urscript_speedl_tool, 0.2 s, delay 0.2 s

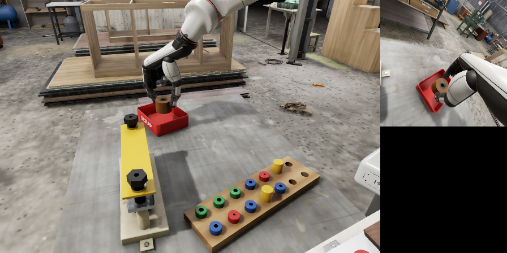R -90 338 729, 0 100 -1, -88 1 48, 29, tips 22 30 177, 21 96 178, 9 64 88, -14 61 79, -31 60 72. Base. Camera 1284, 0 52 86, 100 1 0

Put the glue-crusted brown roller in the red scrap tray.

speedl(in_tool([-0.006, 0.006, -0.002, 0.00, 0.00, 0.00]), a=5)
rq_move(228)
set_thumb([0.000, 0.000, 0.000])
set_index([0.000, 0.000, 0.000])
set_middle([0.000, 0.000, 0.000])
set_ring([0.000, 0.000, 0.000])
set_little([0.000, 0.000, 0.000])
set_base([0.000, 0.000, 0.00])
